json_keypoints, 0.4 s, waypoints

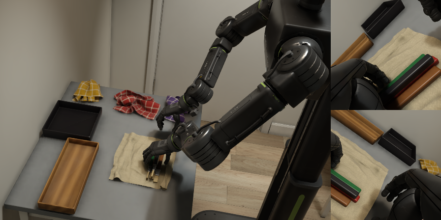R 389 -87 67, 1 13 -99, 100 -5 0, 35, tips 13 16 104, 18 64 105, 4 64 105, -11 64 102, -24 66 92. L 404 43 22, 2 -2 -100, -100 6 -2, 52, tips 13 -7 105, 18 -72 105, 4 -72 105, -11 -72 102, -23 -75 92. Base. Camera 336 1093 1111, 5 -78 -63, -98 -15 11
{"right": {"points": [388.6, -102.8, 185.6, 361.6, -86.0, 66.7, 417.0, -88.8, 66.6], "thumb": [13.0, 15.8, 104.3], "index": [17.6, 63.9, 104.9], "middle": [3.6, 63.8, 105.2], "ring": [-10.7, 64.0, 102.1], "little": [-23.6, 65.9, 91.9]}, "left": {"points": [401.6, 45.7, 141.5, 368.4, 45.7, 20.7, 440.5, 41.1, 22.5], "thumb": [12.9, -7.0, 104.7], "index": [17.9, -71.8, 105.5], "middle": [3.7, -71.8, 105.3], "ring": [-10.7, -72.3, 102.3], "little": [-23.0, -74.7, 91.7]}, "base": [0.0, 0.0, 0.000]}

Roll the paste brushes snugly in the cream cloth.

{"right": {"points": [388.3, -101.1, 185.3, 363.9, -85.1, 66.4, 413.0, -87.6, 66.1], "thumb": [12.9, 19.2, 103.8], "index": [17.6, 60.9, 104.9], "middle": [3.6, 60.9, 104.7], "ring": [-10.6, 60.5, 102.1], "little": [-23.1, 62.2, 91.9]}, "left": {"points": [401.7, 52.7, 174.7, 369.7, 52.0, 54.0, 438.3, 47.7, 55.5], "thumb": [12.9, -9.6, 104.7], "index": [17.9, -70.0, 105.5], "middle": [3.7, -70.6, 105.3], "ring": [-10.7, -70.2, 102.3], "little": [-22.9, -71.4, 91.7]}, "base": [0.0, 0.1, 0.000]}
